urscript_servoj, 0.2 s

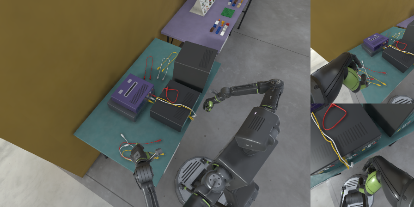R joints 64 82 -91 121 78 -45 89, 358 -252 125, -19 71 -68, 69 -39 -61, 11, tips 17 28 107, 17 66 108, 7 43 74, -10 40 66, -21 39 59. L joints 87 95 -58 119 106 -71 36, 378 334 419, 1 -42 -91, -100 0 -1, 11, tips 18 -28 106, 17 -66 108, 7 -43 74, -10 -40 66, -21 -40 59. Torso joints 453. Base. Camera 138 497 1391, 37 -36 -86, -70 -71 0
servoj([1.1166, 1.4228, -1.5820, 2.1147, 1.3531, -0.7852, 1.5503]) # right
rq_move(225) # right
set_thumb([0.017, 0.028, 0.107]) # right
set_index([0.017, 0.066, 0.108]) # right
set_middle([0.007, 0.043, 0.074]) # right
set_ring([-0.010, 0.040, 0.066]) # right
set_little([-0.021, 0.039, 0.059]) # right
servoj([1.5100, 1.6592, -1.0084, 2.0850, 1.8568, -1.2320, 0.6328]) # left
rq_move(225) # left
set_thumb([0.018, -0.028, 0.106]) # left
set_index([0.017, -0.066, 0.108]) # left
set_middle([0.007, -0.043, 0.074]) # left
set_ring([-0.010, -0.040, 0.066]) # left
set_little([-0.021, -0.040, 0.059]) # left
set_torso([0.453])
set_base([0.000, 0.000, 0.0000])

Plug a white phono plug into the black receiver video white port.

servoj([1.0709, 1.4296, -1.5898, 2.1343, 1.2306, -0.6991, 1.7835]) # right
set_thumb([0.017, 0.027, 0.107]) # right
set_index([0.017, -0.066, 0.107]) # left
set_little([-0.022, -0.040, 0.059]) # left
set_base([0.000, 0.000, -0.0003])
